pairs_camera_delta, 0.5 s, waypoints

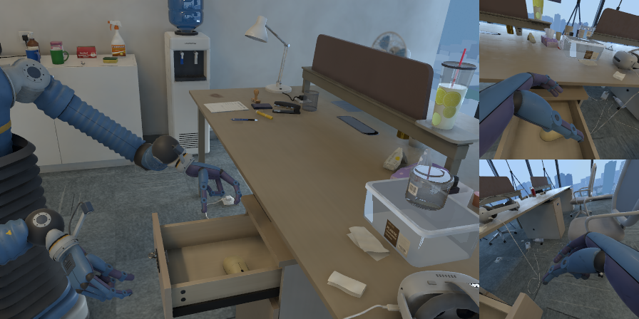R -262 290 877, 77 48 43, 22 42 -88, 19, tips 16 17 144, 15 66 142, 6 35 80, -9 32 71. L -56 128 1102, 35 87 -35, -88 18 -45, 91, tips 15 12 144, 24 -94 142, 7 -94 142, -8 -31 70. Camera 1379, 4 -90 -43

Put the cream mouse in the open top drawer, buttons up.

done
